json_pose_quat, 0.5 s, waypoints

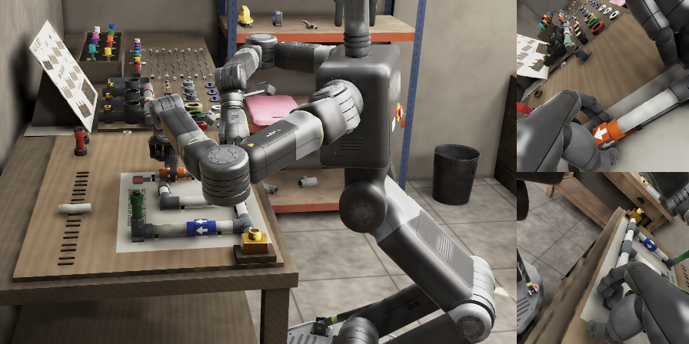R 296 95 897, 0 0 -100, -42 91 0, 42, tips 15 18 124, 24 75 125, 7 76 125, -10 40 66, -21 39 60. L 442 194 890, 0 -1 -100, -46 89 -1, 42, tips 14 -18 124, 24 -75 125, 6 -75 125, -10 -40 63, -21 -39 58. Base. Camera -215 1700 1571, 26 -89 -38, -96 -29 2
{"right": {"position": [0.296, 0.095, 0.897], "rotation": [0.001, 0.218, -0.976, 0.000], "gripper": 0.042, "thumb": [0.015, 0.018, 0.124], "index": [0.024, 0.075, 0.125], "middle": [0.007, 0.076, 0.125], "ring": [-0.010, 0.040, 0.066], "little": [-0.021, 0.039, 0.060]}, "left": {"position": [0.442, 0.194, 0.890], "rotation": [0.001, 0.239, -0.971, 0.006], "gripper": 0.042, "thumb": [0.014, -0.018, 0.124], "index": [0.024, -0.075, 0.125], "middle": [0.006, -0.075, 0.125], "ring": [-0.010, -0.040, 0.063], "little": [-0.021, -0.039, 0.058]}, "base": [0.000, 0.000, 0.000]}

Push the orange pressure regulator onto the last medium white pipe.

{"right": {"rotation": [0.001, 0.217, -0.976, 0.000], "middle": [0.006, 0.076, 0.125], "little": [-0.021, 0.039, 0.059]}, "left": {"position": [0.443, 0.195, 0.900], "rotation": [-0.001, 0.237, -0.972, 0.004], "thumb": [0.015, -0.018, 0.124], "index": [0.023, -0.076, 0.125], "ring": [-0.010, -0.040, 0.065]}}
